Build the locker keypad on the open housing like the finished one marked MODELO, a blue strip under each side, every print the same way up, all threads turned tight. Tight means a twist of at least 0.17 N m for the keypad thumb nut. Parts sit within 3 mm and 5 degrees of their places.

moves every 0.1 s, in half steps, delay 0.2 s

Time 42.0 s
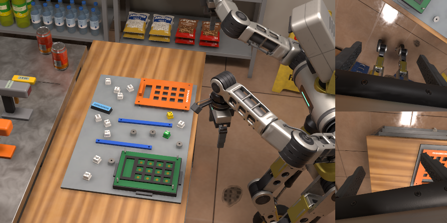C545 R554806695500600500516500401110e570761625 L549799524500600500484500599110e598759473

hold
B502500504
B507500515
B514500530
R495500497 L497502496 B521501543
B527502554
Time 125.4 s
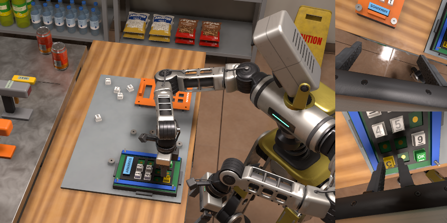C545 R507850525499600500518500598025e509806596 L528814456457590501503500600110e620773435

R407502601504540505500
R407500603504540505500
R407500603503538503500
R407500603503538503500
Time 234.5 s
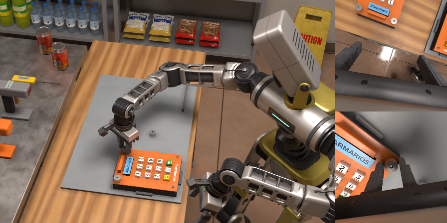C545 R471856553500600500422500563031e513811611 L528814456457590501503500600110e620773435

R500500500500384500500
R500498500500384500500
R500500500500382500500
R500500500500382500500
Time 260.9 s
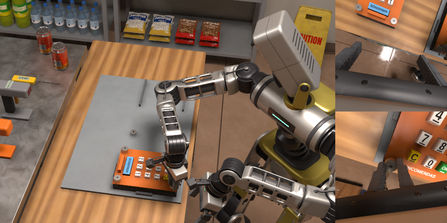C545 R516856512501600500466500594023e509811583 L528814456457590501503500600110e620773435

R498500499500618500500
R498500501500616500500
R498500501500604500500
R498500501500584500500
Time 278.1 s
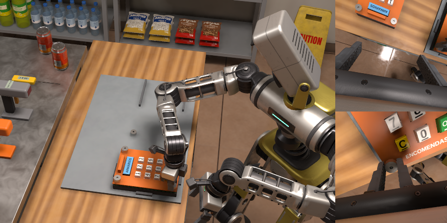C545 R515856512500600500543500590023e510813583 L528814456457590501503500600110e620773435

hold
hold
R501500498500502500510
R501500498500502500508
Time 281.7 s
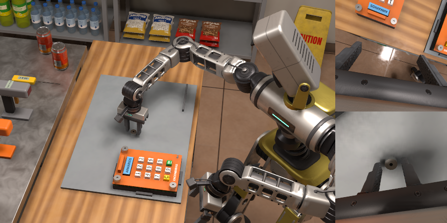C545 R477864583500600500407500536039e525799636 L528814456457590501503500600110e620773435

hold
R500500500
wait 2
R501474498500494500500
R506446492500484500500
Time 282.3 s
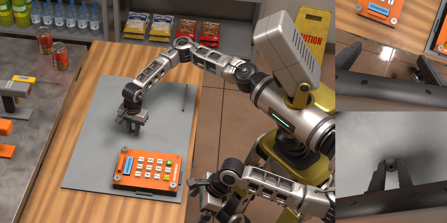C545 R477865583500600500407500536022e524799636 L528814456457590501503500600110e620773435

R520420482500458500500
R531410472500432500500
R540432465500412500500
R547466461500400500500
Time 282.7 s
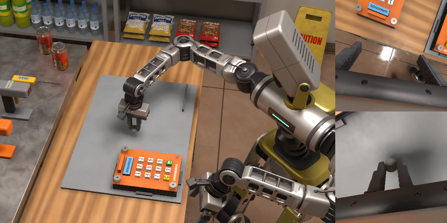C545 R479854581500600500402500520022e525798636 L528814456457590501503500600110e620773435

R548490459499396498500
R548498457499396498500e487498485
R548500457500396500500
R548500459500394500500
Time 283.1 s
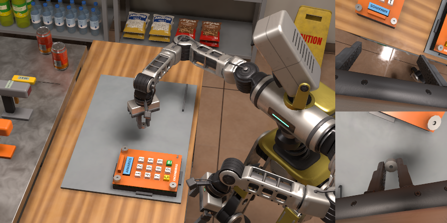C545 R489845572500600500414500450022e524797635 L528814456457590501503500600110e620773435

R548502459500394500500
R546500457500396500500
R546500457499396498500
R548500459499394498500
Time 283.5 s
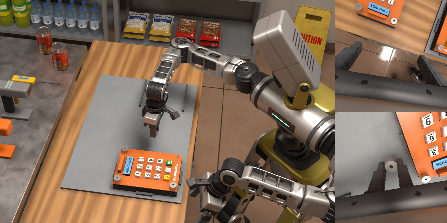C545 R499845563499600500477500403022e521798631 L528814456457590501503500600110e620773435

R548500459500394500500e482506466
R546500459500396500500e480504462
R544502460500400500500e481506464
R543504462500406500500e482508461
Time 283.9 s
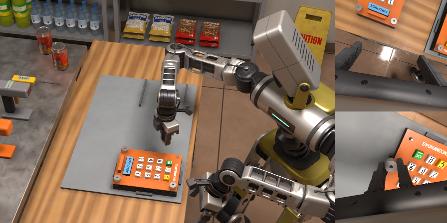C545 R510845553500600500555500416022e517800625 L528814456457590501503500600110e620772435

R533514471500430500500
R520522484500456500500
R508518493500478500500
hold
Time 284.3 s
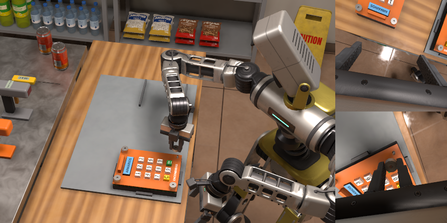C545 R519846545500600500595500469022e513801617 L528814456457590501503500600110e620773435

hold
hold
R499504504
R500510508
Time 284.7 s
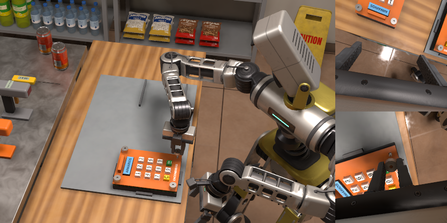C545 R520849544500600500598500478022e513802616 L528814456457590501503500600110e620773435

R502514508
R502514506
R501516504
R501518502
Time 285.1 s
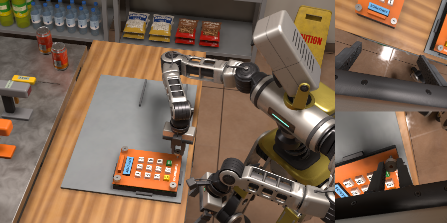C545 R520851546500600500598500478022e513803617 L528814456457590501503500600110e620773435

R500516500
R500514500
hold
hold
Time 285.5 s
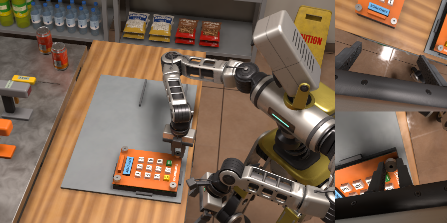C545 R520854546500600500598500478022e514804618 L528814456457590501503500600110e620773435

hold
R499500498500510500504
R499500498500526500500
R499500498500560500500
R499500498500596500500
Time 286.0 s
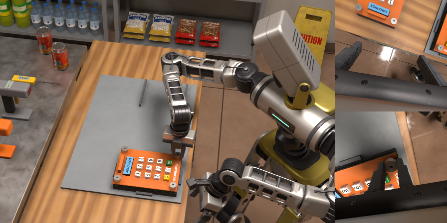C545 R520855546500600500597500475022e514804618 L528814456457590501503500600110e620773435

R499500498500612500500
R499500498500614500500
R499500498500614500500
R498500499500616500500e500500500
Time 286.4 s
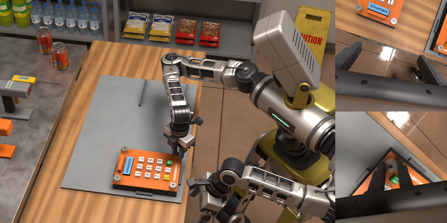C545 R520855546500600500563500423022e514805618 L528814456457590501503500600110e620773435

R498500501500616500500
R498500501500614500500
R500500500500614500500
R499500498501616502500
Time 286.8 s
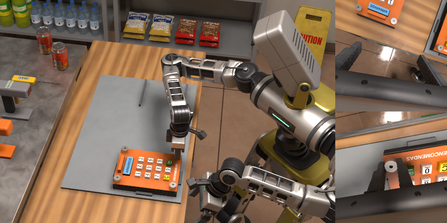C545 R520855546500600500482500402023e514806618 L528814456457590501503500600110e620773435

R500500500500616500500
R500500500500614500500e500498500
R498500501500614500500
R500500500500614500500
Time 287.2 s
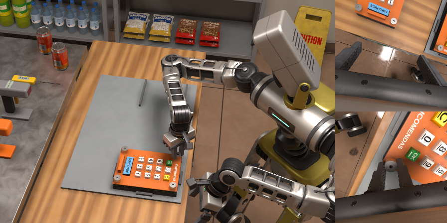C545 R520855546500600500413500451023e515807618 L528814456457590501503500600110e620773435

R500500500500614500500
R500500500500614500500
R500500500500614500500
R500500500500614500500
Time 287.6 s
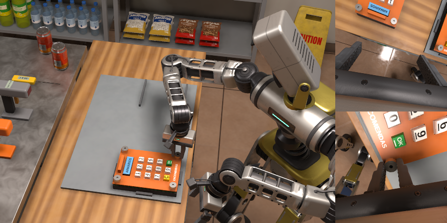C545 R520855546500600500406500535023e515807618 L528814456457590501503500600110e620773435

R500500500502614499500e498498501
R500500500500614500500
R500500500500616500500
R500500500502616499500
